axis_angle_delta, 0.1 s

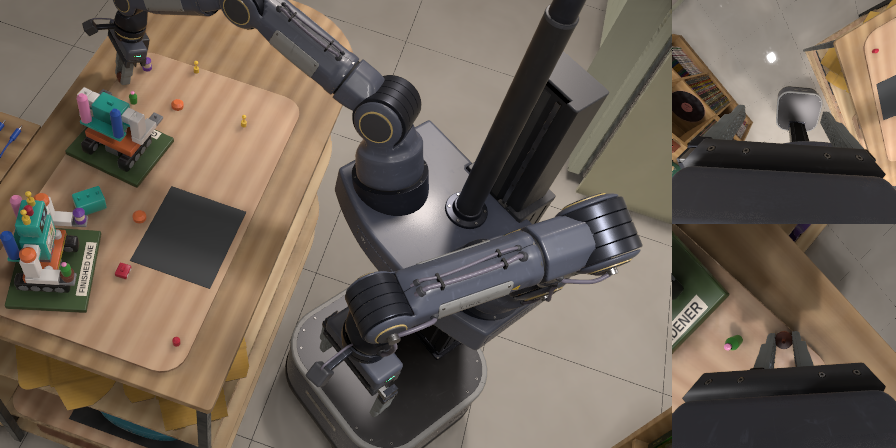R 349 -758 878, 21 -3 -98, -14 -99 0, 23. L 475 198 1190, 0 0 -100, 0 -100 0, 110. Base. Camera 860 433 2237, -42 -36 -83, -79 60 13

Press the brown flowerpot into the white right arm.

right position: 0.2 1.2 2.7; rotation: 0.02 0.02 1.00 2.6; gripper: 0.1
left position: 0.0 0.0 0.0; rotation: -0.72 -0.70 0.02 0.1
base: 0.0 0.0 0.0
